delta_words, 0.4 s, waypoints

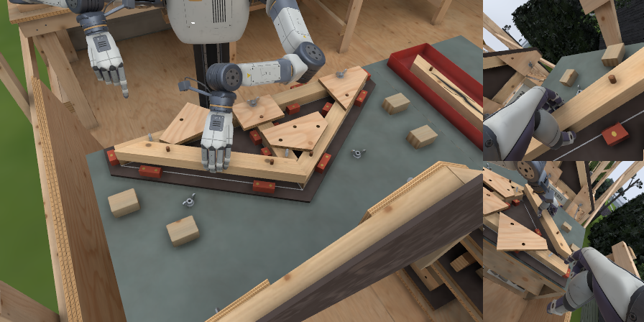R -332 644 758, 0 100 0, 42 0 -91, 59, tips 15 -4 124, 15 97 126, 6 44 74, -10 41 66, -22 39 59. L -71 746 566, -2 99 -12, 15 12 98, 45, tips 15 -14 125, 21 -74 126, 4 -74 126, -13 -75 122, -27 -76 109. Camera 817, 1 80 60, 100 -1 0

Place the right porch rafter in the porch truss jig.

R right 0 open 1t500499500m500500500r500500499l500500499 L right 1 down 17 away 9 tipaway 0 close 15t500473495i500513497m501508498r500503499l500500500
